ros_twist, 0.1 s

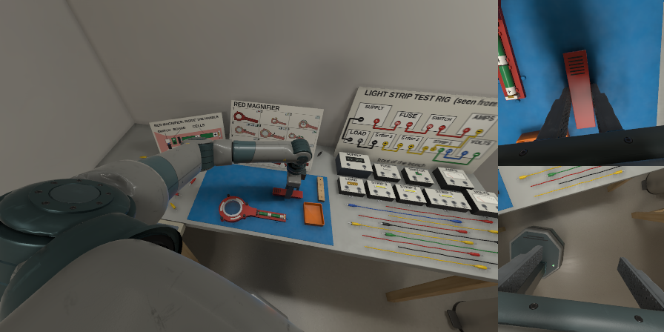R 449 -427 430, 0 0 -100, 0 -100 0, 128. L 600 150 23, 0 0 -100, 92 40 0, 33. Base. Head 33 50. Camera 120 41 756, 54 35 -77, 55 -84 0

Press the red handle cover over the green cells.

right_twist: {linear: {x: 0.000, y: 0.000, z: 0.000}, angular: {x: 0.00, y: 0.00, z: 0.00}}
right_gripper: {position: 0.128}
left_twist: {linear: {x: -0.046, y: 0.004, z: 0.051}, angular: {x: 0.01, y: -0.01, z: 1.35}}
left_gripper: {position: 0.024}
cmd_vel: {linear: {x: 0.000, y: 0.000}, angular: {z: 0.00}}
head: {pan: 0.00, tilt: 0.00}
